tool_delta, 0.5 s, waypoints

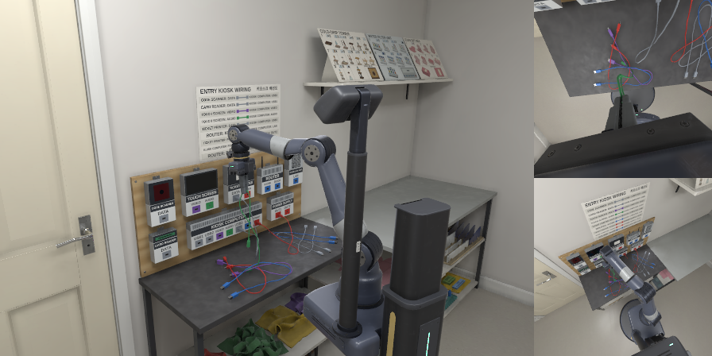R -91 454 1452, 7 100 -6, 59 0 81, 2. Base. Camera 820, 0 27 96, 100 0 0

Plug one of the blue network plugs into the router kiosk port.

R501505448500507500498 B500500500
